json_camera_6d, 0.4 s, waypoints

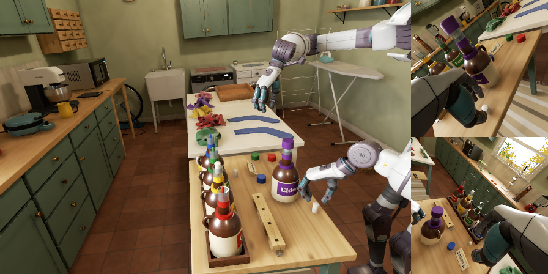R 274 -136 1062, 8 90 42, -83 29 -47, 41, tips 22 27 153, 34 89 155, 9 88 154. L 423 228 908, 8 90 42, 89 13 -44, 33, tips 21 -31 154, 34 -84 155, 9 -85 154. Camera 664, -8 -90 -42
{"right": {"position": [0.274, -0.136, 1.062], "rotation": [0.548, 0.315, -0.775, -0.833, 0.292, -0.470], "gripper": 0.041, "thumb": [0.022, 0.027, 0.153], "index": [0.034, 0.089, 0.155], "middle": [0.009, 0.088, 0.154]}, "left": {"position": [0.423, 0.228, 0.908], "rotation": [0.452, -0.408, 0.793, 0.889, 0.131, -0.439], "gripper": 0.033, "thumb": [0.021, -0.031, 0.154], "index": [0.034, -0.084, 0.155], "middle": [0.009, -0.085, 0.154]}}

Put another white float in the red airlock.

{"right": {"position": [0.274, -0.136, 1.062], "rotation": [0.548, 0.315, -0.775, -0.833, 0.292, -0.470], "gripper": 0.041, "thumb": [0.022, 0.027, 0.153], "index": [0.034, 0.089, 0.155], "middle": [0.009, 0.089, 0.154]}, "left": {"position": [0.427, 0.255, 0.920], "rotation": [0.452, -0.410, 0.792, 0.889, 0.131, -0.439], "gripper": 0.016, "thumb": [0.021, -0.040, 0.154], "index": [0.034, -0.074, 0.155], "middle": [0.009, -0.076, 0.154]}}
